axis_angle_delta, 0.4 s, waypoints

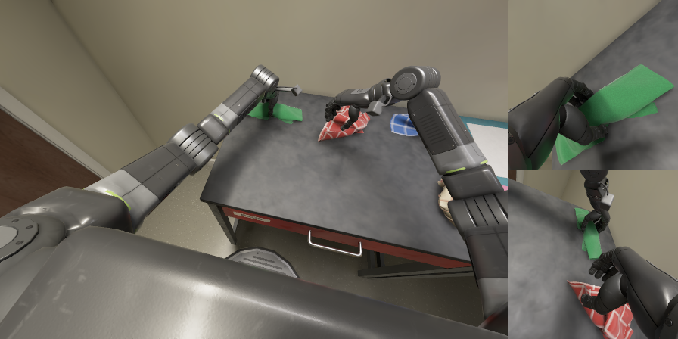R 572 -136 954, 2 3 -100, 57 82 4, 38, tips 15 20 124, 21 73 125, 4 73 125, -12 73 122, -28 75 110. L 686 94 862, 1 0 -100, -100 2 -1, 47, tips 18 -18 125, 21 -80 126, 4 -79 126, -13 -79 122, -28 -76 110. Base. Head 14 58. Camera 68 15 1409, 50 13 -86, 24 -97 0

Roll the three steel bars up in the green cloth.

right position: 0.0 0.0 0.0; gripper: 3.8; thumb: 0.0 0.0 0.0; index: 0.0 0.0 0.0; middle: 0.0 0.0 0.0; ring: 0.0 0.0 0.0; little: 0.0 0.0 0.0
left position: 0.0 0.0 -0.2; rotation: 0.35 -0.75 0.56 0.1; gripper: 7.6; thumb: -0.3 1.7 0.0; index: 0.0 -1.2 -0.1; middle: 0.0 -1.2 -0.1; ring: 0.0 -1.3 -0.1; little: 0.0 -1.7 -0.2
base: 0.0 0.0 0.0
